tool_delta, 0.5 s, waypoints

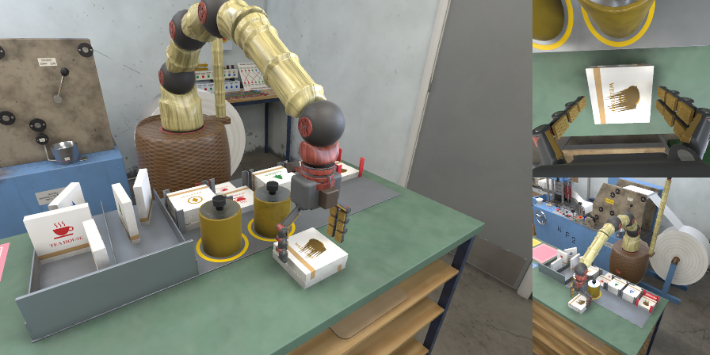R 98 417 513, 0 100 0, 85 0 53, 132. Base. Camera 456, 0 43 90, 100 -1 0

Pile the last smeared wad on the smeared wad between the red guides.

R500499503500499500455 B500500500
